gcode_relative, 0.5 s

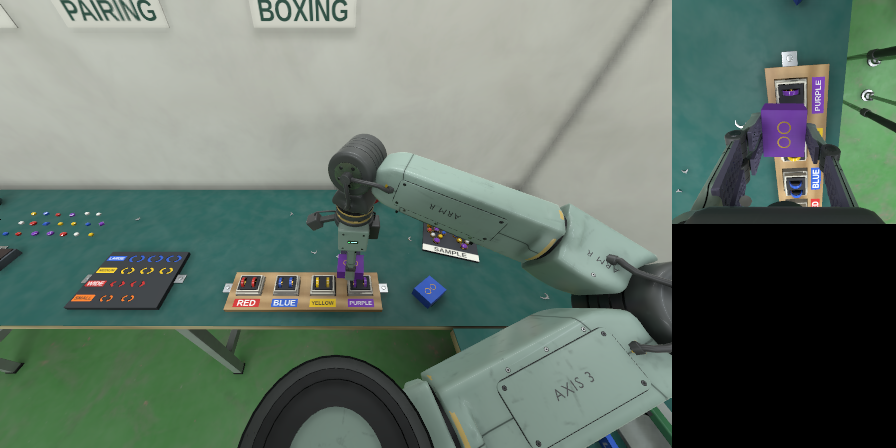R 530 -33 92, 1 0 -100, -100 7 -1, 47. Base. Head 0 45. Camera 237 0 506, 71 0 -71, 0 -100 0

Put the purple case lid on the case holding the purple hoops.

G91 G1 X-9.1 Y-17.4 Z-9.9 A0.1 B0.1 C2.9 S45.3
